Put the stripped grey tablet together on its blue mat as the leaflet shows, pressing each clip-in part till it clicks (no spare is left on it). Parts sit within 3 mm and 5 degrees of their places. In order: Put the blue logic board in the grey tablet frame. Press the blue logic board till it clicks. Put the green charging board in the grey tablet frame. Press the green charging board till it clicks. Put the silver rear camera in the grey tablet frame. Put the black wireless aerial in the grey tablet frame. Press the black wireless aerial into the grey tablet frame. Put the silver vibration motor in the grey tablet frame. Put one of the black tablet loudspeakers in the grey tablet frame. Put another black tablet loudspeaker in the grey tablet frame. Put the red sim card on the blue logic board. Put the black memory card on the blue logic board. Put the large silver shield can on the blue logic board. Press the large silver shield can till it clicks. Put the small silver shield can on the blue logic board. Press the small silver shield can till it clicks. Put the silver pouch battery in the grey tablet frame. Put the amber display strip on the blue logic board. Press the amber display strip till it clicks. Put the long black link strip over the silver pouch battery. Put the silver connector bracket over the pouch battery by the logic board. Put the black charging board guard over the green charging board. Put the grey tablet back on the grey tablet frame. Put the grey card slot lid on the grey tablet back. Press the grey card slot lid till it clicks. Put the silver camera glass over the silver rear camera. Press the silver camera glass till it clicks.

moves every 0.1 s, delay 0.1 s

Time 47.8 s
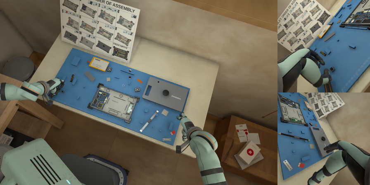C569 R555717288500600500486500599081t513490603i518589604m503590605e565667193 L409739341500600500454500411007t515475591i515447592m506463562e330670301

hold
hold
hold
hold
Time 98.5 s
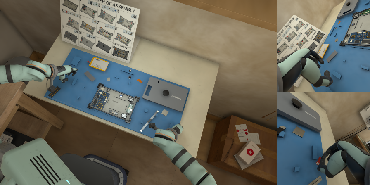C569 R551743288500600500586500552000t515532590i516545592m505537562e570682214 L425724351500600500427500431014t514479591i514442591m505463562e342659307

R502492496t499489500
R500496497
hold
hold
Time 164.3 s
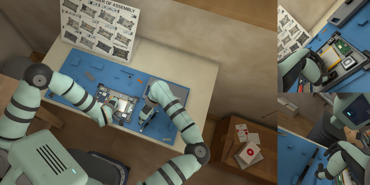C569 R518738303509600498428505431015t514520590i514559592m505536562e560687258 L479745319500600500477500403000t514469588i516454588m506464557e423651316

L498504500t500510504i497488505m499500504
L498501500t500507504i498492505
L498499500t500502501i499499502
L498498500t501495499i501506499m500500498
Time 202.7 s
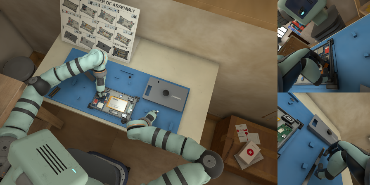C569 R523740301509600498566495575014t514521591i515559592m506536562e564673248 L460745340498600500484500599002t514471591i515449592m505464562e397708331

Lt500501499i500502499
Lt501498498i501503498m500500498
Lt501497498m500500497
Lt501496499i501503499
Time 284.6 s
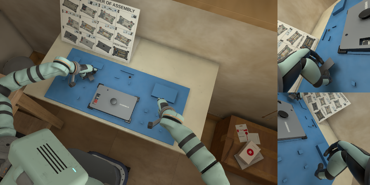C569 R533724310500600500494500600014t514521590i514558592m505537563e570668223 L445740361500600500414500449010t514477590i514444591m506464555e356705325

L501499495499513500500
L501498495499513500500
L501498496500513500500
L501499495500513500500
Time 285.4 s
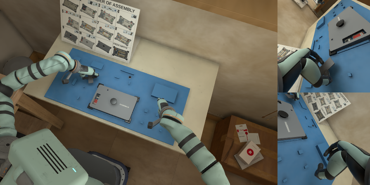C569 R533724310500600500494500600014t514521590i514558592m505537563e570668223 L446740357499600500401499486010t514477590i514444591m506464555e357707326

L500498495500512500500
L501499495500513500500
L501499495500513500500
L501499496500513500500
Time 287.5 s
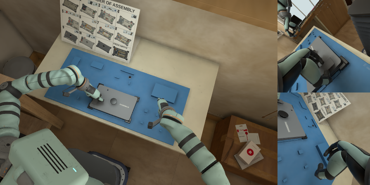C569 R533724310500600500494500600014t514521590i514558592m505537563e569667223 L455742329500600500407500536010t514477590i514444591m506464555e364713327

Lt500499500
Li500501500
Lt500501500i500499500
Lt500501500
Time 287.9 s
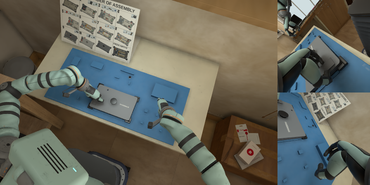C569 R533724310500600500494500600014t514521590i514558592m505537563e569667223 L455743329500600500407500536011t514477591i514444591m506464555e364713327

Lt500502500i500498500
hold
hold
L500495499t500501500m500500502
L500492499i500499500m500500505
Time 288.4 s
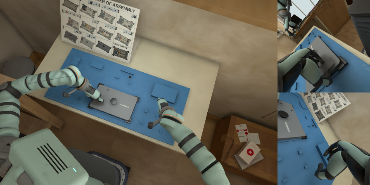C569 R533724310500600500494500600014t514521590i514558592m505537563e569667223 L455742329500600500407500536014t514479590i514442591m506464555e364712327

Lm500500505
L499497499m500500504
Lm500500503
hold
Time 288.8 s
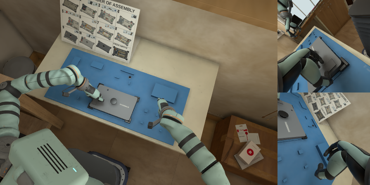C569 R533724310500600500494500600014t514521590i514558592m505537563e569667223 L455741329500600500407500536015t514480590i514441591m506464562e364711327

Lt500497500i500503500
L500499502t500495500i500505500
L501499504
L501499502i500505500
Li500503500
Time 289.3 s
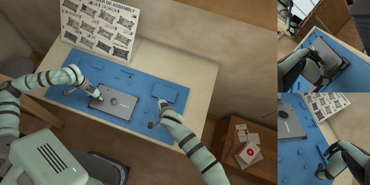C569 R533724310500600500494500600014t514521590i514558592m505537563e569667223 L455741330500600500407500536008t514476591i515445591m506464562e365711327

L500501499t500498500
L499504499t500499500
L499505500t500500499i500503499
L499505500t501498498i501505498m500500498
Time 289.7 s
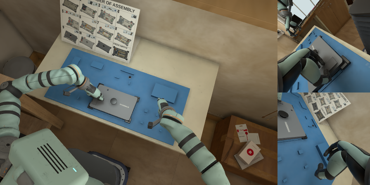C569 R533724310500600500494500600014t514521590i514558592m505537563e569667223 L455742330500600500407500536005t514474590i515448591m506464562e365712327

Lt501497498i501505498m500500497
hold
Lt500497500i500502500m500500497
hold
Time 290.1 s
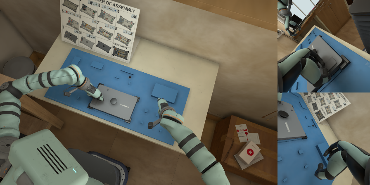C569 R533724310500600500494500600014t514521590i514558592m505537563e569667223 L456743330500600500407500536002t515472588i516452589m506464559e365713327

L498497500t500500501i500500501m500500499
L498493500t500502502i499497503m500500502
L499490499t500504502i499494502m500501503
L499489498i499495502
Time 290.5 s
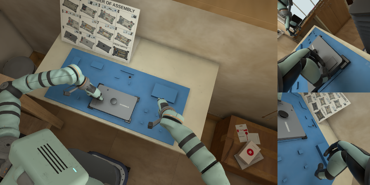C569 R533724310500600500494500600014t514521590i514558592m505537563e569667223 L455741330500600500407500536002t515472589i515450591m506464559e365711327

Lm499499503
hold
L500498500m500499501
hold
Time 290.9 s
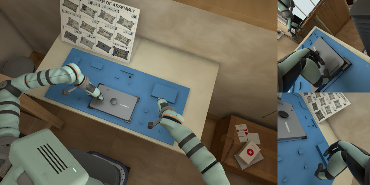C569 R533724310500600500494500600014t514521590i514558592m505537563e569667223 L455739330500600500407500536007t515475590i515446592m505464562e365710328

L500498500t500501500i500499500
L503494502t500501500
L509490506501499500500
L520493515500497500500
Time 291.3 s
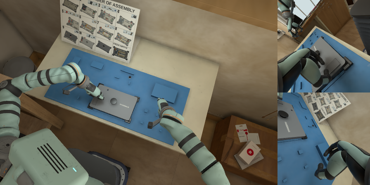C569 R533724310500600500494500600014t514521590i514558592m505537563e569667223 L457738331499600500407500536008t515475590i515445592m505464562e367709329

L530497524500496499500
L536498529500496499500
L538498530501496500500
L538499530501495500500
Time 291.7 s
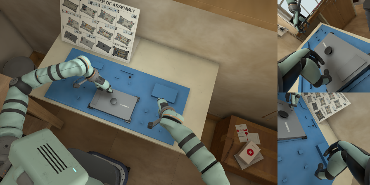C569 R533724310500600500494500600014t514521590i514558592m505537563e569667223 L471736342500600499405500531008t515476590i515445592m505464562e384708332

L538499530501495499500
L538498531502495499500
L537499530502495499500
L533501526502496499500
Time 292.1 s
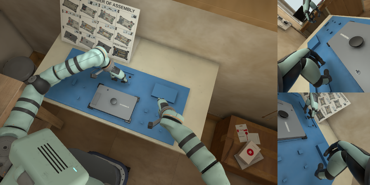C569 R533724310500600500494500600014t514521590i514558592m505537563e569667223 L488737356499600499403500525008t515476590i515445592m505464562e405704331

L526503521502496500500
L514508512
L504511504
L499507501
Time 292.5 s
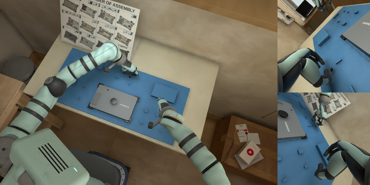C569 R533724310500600500494500600014t514521590i514558592m505537563e569667223 L498740363499600499402499521008t515476590i515445592m505464562e418702327

hold
hold
hold
hold
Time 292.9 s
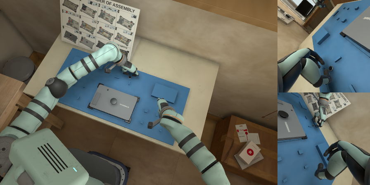C569 R533724310500600500494500600014t514521590i514558592m505537563e569667223 L498741364499600500402499520008t515476590i515445592m505464562e418702327

hold
hold
L497498498
hold
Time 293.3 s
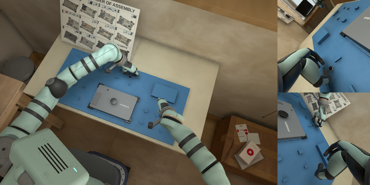C569 R533724310500600500494500600014t514521590i514558592m505537563e569667223 L498741363499600500402499520008t515476590i515445592m505464562e417702327

hold
hold
L498505497
L498511496500500499500
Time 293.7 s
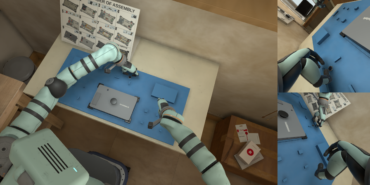C569 R533724310500600500494500600014t514521590i514558592m505537563e569667223 L498741363499600500402499520008t515476590i515445592m505464562e417702327

L498511497
L499508498
hold
hold
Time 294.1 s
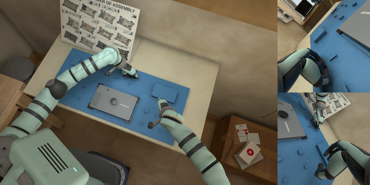C569 R533724310500600500494500600014t514521590i514558592m505537563e569667223 L498746363500600500402500520008t515476590i515446592m505464562e416706327

L498499499t500497500i500503500
Lt500495500i500505500
hold
Li501505500
Lt500501499i500501499
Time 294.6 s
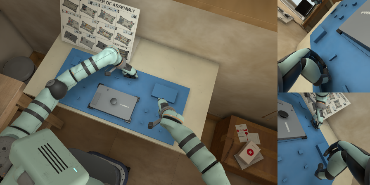C569 R533724310500600500494500600014t514521590i514558592m505537563e569667223 L498746363500600500402500520003t515472591i515449592m505464562e416706327

Lt501499498i501503498m500500498
Lt501497498m500500497
Lt501496499i501504499
Lt500496499m500500497
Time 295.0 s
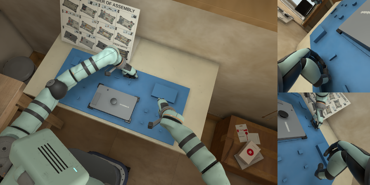C569 R533724310500600500494500600014t514521590i514558592m505537563e569667223 L498747363500600500402500520003t515473590i516450591m506464560e416706327

L498495498
L498493498t500496499i500504499m500500497
L498492499
L499492499i500505498m500500497
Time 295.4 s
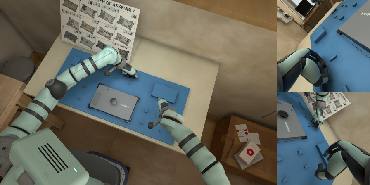C569 R533724310500600500494500600014t514521590i514558592m505537563e569667223 L498745362500600500402500520003t515472590i515450592m506463557e416705327

L499494499
hold
Lt501495498m500499498
hold
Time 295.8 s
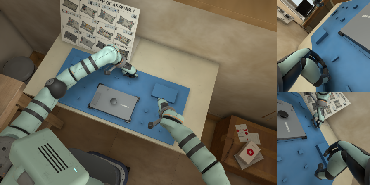C569 R533724310500600500494500600014t514521590i514558592m505537563e569667223 L498744363500600500402500520003t515473590i515451592m506463554e416704327

L498497498
L497493498
L495490497
L490489493
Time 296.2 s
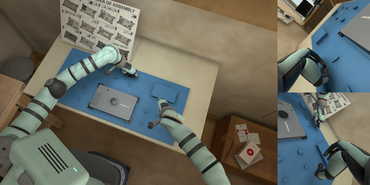C569 R533724310500600500494500600014t514521590i514558592m505537563e569667223 L497742362500600500402500520003t515473590i515451592m506462553e415704328

L483491488
L476495484
L471497480499500500500
L468498476
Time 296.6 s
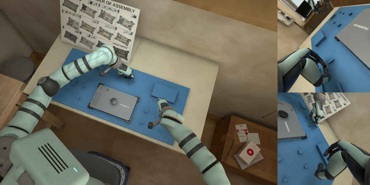C569 R533724310500600500494500600014t514521590i514558592m505537563e569667223 L490740357500600501402500520003t515473590i515451592m506462553e401707331

L466499475
L467499477
L471498480
L477499483
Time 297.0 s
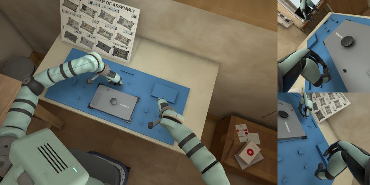C569 R533724310500600500494500600014t514521590i514558592m505537563e569667223 L476740347501600501402500520003t515473590i515451592m506462553e384710331

L482500486
L488502492
L494504496
L498503498
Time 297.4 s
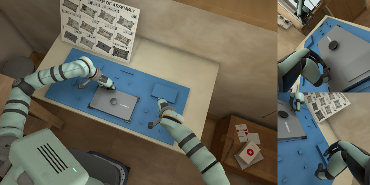C569 R533724310500600500494500600014t514521590i514558592m505537563e569667223 L469741343500600500402500520003t515473590i515451592m506462553e378711330

hold
hold
hold
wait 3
L500498500
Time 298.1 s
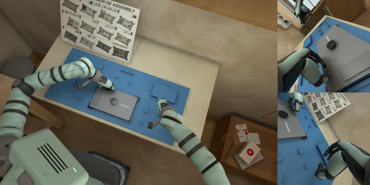C569 R533724310500600500494500600014t514521590i514558592m505537563e569667223 L469741342500600500402500520003t515473590i515451592m506462553e378712330

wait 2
L499499499
hold
L499501500
L499502501500499500500
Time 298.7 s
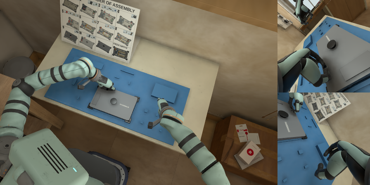C569 R533724310500600500494500600014t514521590i514558592m505537563e569667223 L469741343500600500402500520003t515473590i515451592m506462553e378712330

hold
Lt500496498i500504498
L499499499t500499500i500501500
Lt500501500i500499500
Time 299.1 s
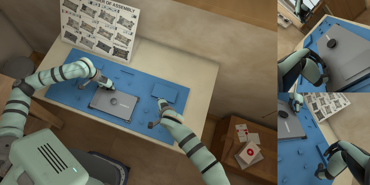C569 R533724310500600500494500600014t514521590i514558592m505537563e569667223 L469742343500600500402500519003t515473590i515451592m506462553e378712330

Lt500502500
Lt500502500i500498500
Lt500503500i500498500
Li500497500
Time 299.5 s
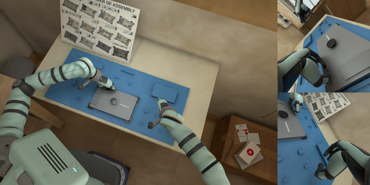C569 R533724310500600500494500600014t514521590i514558592m505537563e569667223 L469742343500600500402500519006t515475591i515449592m506462553e378712330

Lt500501500m500501502
Lm500500505
L499495499m500500505
L499493499m500500505
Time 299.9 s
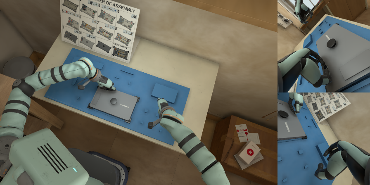C569 R533724310500600500494500600014t514521590i514558592m505537563e569667223 L469742343500600500402500519008t515476591i515446592m506463555e378712330

L500494499m500500505
hold
L499498500
Lm500500501
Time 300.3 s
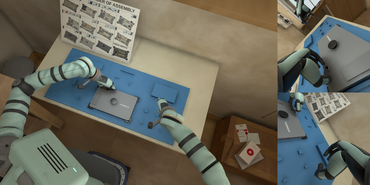C569 R533724310500600500494500600014t514521590i514558592m505537563e569667223 L469741343500600500402500519009t515476591i515446592m506463562e378711330

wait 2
L499499498t500495500i500505500
hold
Li500506500
hold
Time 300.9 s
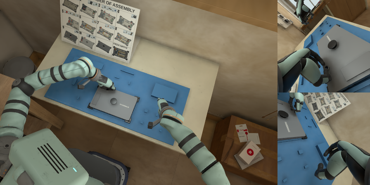C569 R533724310500600500494500600014t514521590i514558592m505537563e569667223 L469741343500600500402500519003t515472591i515450592m506463562e378711330

L499502499t500499500
L499505499t500498500
L499506499t500500499i500502499
L499508499t500498498i500503498m500500498
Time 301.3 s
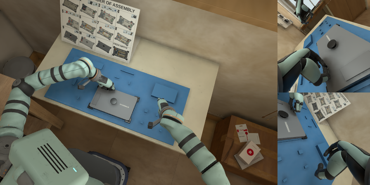C569 R533724310500600500494500600014t514521590i514558592m505537563e569667223 L469742343500600500402500519000t515470590i516453591m506463562e378712330

L499508500t501498499i501504499m500500497
hold
Lm500500497
L497505499i500502500
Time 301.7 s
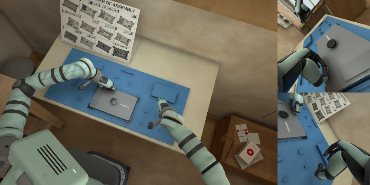C569 R533724310500600500494500600014t514521590i514558592m505537563e569667223 L470742343500600500402500519000t515469588i516455589m506463559e378712330

L497500499t500499501i499500501m500500499
R498498500 L497495500t500501502i499498502m500500503
L498490500t500502502i499496502m500501503
L499488499i499496501m500501503
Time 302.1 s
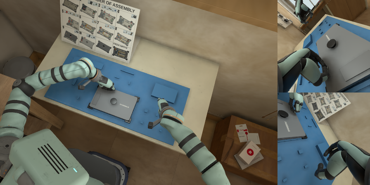C569 R533724310500600500494500600014t514521590i514558592m505537563e569667223 L469741343500600500402500519000t515469589i516454591m506463559e378711330

L499491498m500500502
hold
hold
hold
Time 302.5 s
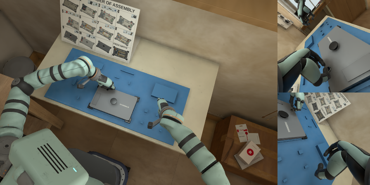C569 R533724310500600500494500600014t514521590i514558592m505537563e569667223 L469739343500600500402500519001t515470590i515451591m506464562e378710331

L499491500t500503500i500497500
L498482499t499509500i499492500
L493474499500497500500t499514500i499487500
L486470500500492500500t499513501i498487500
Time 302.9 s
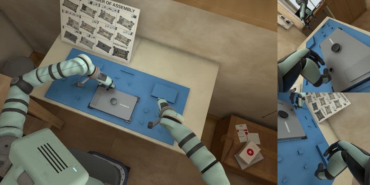C569 R533724310500600500494500600014t514521590i514558592m505537563e569667223 L469734343500600500402500519008t514475590i515446591m506463562e378708331

L473473500500483500500t499509501
L461480501500475500500t499505500
L454486501500471500500
L452489502500469500500
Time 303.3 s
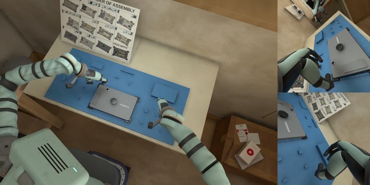C569 R533724310500600500494500600014t514521590i514558592m505537563e569667223 L453723344500600501401500483025t513487591i513435591m506463562e360697328

L452490502499469500500
L453490502499469500500
L456491501500471501500
L461491501500474501500
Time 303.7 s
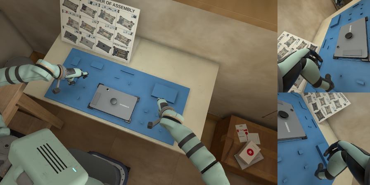C569 R533724310500600500494500600014t514521590i514558592m505537563e569667223 L433720345501600501420501441026t513487591i513435591m506463562e341686318

L470493501499481501500
L481495500499488501500
L491497500500494501500
L497498500500498500500
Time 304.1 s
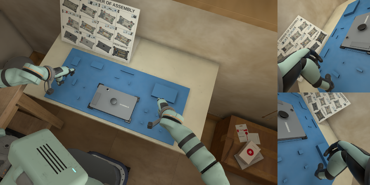C569 R533724310500600500494500600014t514521590i514558592m505537563e569667223 L423718346500600500434500425026t513487591i513435591m506463562e335681312

hold
L500499499
hold
hold
